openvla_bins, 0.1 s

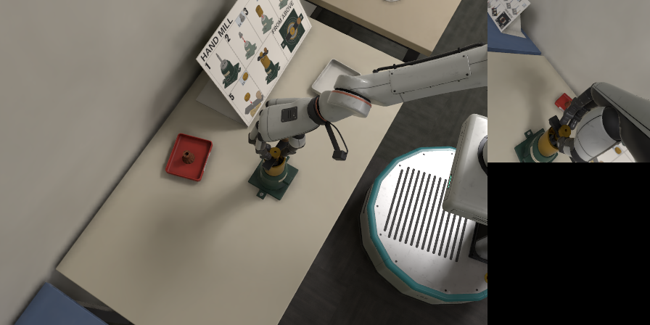R 80 -30 1208, -4 38 92, -100 -8 -1, 23, tips 21 42 177, 34 85 178, 9 87 178, -14 57 94, -30 55 84. Camera 2119, -3 -35 -94

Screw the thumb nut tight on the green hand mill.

128 128 128 128 128 128 11 128 134 126 127 126 127 128 125 127 128 127 126 128 128 127
